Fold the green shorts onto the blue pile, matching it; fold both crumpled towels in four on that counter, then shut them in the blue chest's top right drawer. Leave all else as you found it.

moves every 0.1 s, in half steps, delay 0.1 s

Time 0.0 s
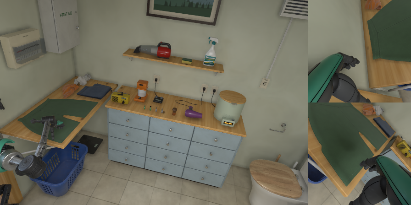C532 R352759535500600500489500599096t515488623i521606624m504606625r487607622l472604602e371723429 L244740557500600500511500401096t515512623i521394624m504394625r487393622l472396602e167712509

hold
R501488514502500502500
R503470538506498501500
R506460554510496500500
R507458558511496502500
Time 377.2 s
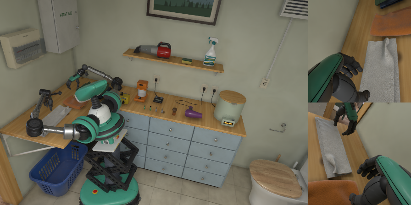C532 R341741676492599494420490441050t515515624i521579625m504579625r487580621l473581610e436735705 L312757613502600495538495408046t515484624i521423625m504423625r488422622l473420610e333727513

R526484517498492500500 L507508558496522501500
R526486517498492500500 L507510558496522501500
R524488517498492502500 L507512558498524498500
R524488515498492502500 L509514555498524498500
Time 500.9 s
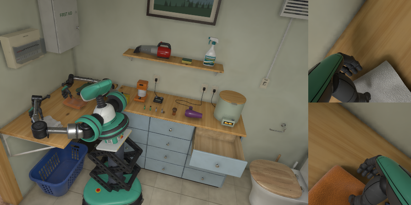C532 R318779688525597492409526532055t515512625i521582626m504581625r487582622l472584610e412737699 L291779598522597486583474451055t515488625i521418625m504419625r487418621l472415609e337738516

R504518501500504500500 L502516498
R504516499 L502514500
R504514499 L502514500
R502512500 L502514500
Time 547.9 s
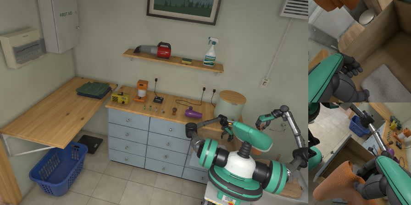C532 R733730558505600498402505521003t517541623i521560626m503558626r487552621l472554609e775728493 L689791602491599507405489528044t515482624i521424625m504424625r488423622l472421609e600753570

L426422500493492497500
L426434500492492500500
L428444500494494499500
L430452500496496499500
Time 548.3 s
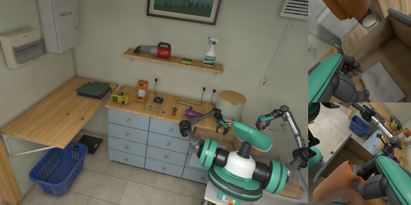C532 R733730558505600498402505521003t517541623i521560626m503558626r487552621l472554609e775728493 L673777602492600503403492523044t515482624i521424625m504424625r488423622l472421609e588748567

L432460499498496500500
L433464501498496502500
L431466502498496502500e456482477
L430470500500496500500
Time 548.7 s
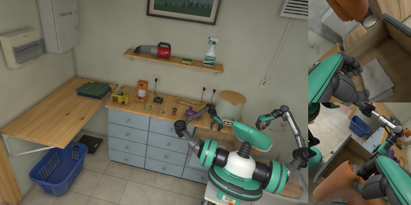C532 R733730558505600498402505521003t517541623i521560626m503558626r487552621l472554609e775728493 L660770602492600502402491520044t515482624i521424625m504424625r488423622l472421609e578745562

L428476500500496500500
L428484500498496500500
L445490500498496500500
L473496500
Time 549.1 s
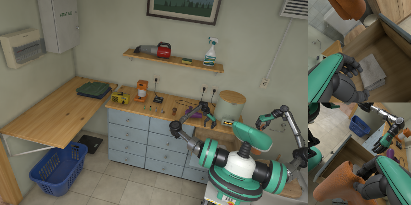C532 R732730558505600498402505521003t517541623i521560626m503558626r487552621l472554609e775728493 L645766602492600501402492517044t515482624i521424625m504424625r488423622l472421609e568744556

hold
L500498500500500502500
hold
hold
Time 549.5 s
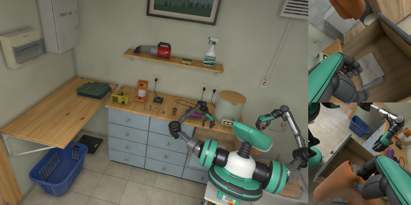C532 R733730558505600498402505521003t517541623i521560626m503558626r487552621l472554609e775728493 L645766602492600502402491517044t515482624i521424625m504424625r488423622l472421609e568744556

hold
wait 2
R484504504 L487492499500500498500
R468508505 L473484500
R463508507 L465482500499500496500
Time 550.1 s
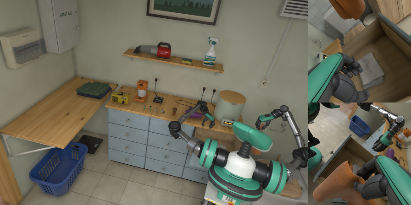C532 R731731559505600498402505520003t517541623i521560626m503558626r487552621l472554609e775729494 L643765602492600501402492517044t515482624i521424625m504424625r488423622l472421609e567744555

R463508507 L467482499499500496500
R464508506e494496508 L467482499500500498500
R464508506 L469480501500500498500
R464508506 L469480501499500496500
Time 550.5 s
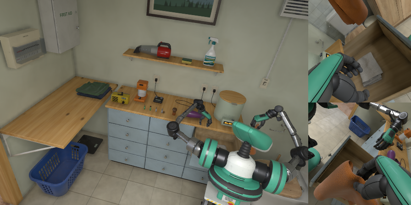C532 R723733560505600498402506521003t517541623i521559626m503558626r487552621l472554609e773728497 L636761602495600501402494517044t515482624i521424625m504424625r488423622l472421609e563743552

R465510508 L467482499
R465508508 L467484499500500498500
R464508506 L469482499499500496500
R464510506 L467480499
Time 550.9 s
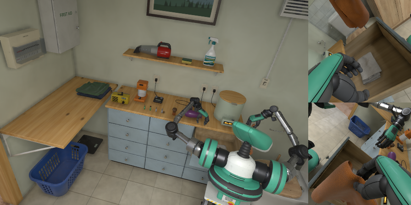C532 R715735562505600498402505520003t517541623i521560626m503558626r487552621l472554609e771729500 L629757602497600501402497517044t515482624i521424625m504424625r488423622l472421609e561742549

R465510508 L467482499500500498500
R465508508 L469482499499500496500
R466508506 L471482500
R478504503 L482488500
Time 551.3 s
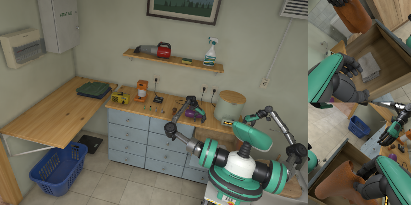C532 R706737564505600498402505520003t517541623i521559626m503558626r487552621l472554609e768729503 L621753602500600500401500517044t515482624i521424625m504424625r488423622l472421609e559741547

hold
hold
hold
hold
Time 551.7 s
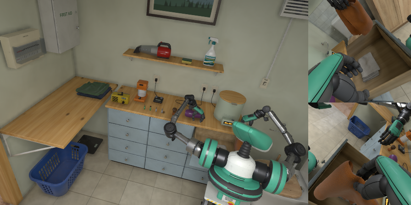C532 R705737564505600499402505521003t517541623i521560626m503558626r487552621l472554609e768729504 L621752602500600500401500517044t515482624i521424625m504424625r488423622l472421609e559741547

hold
hold
hold
hold
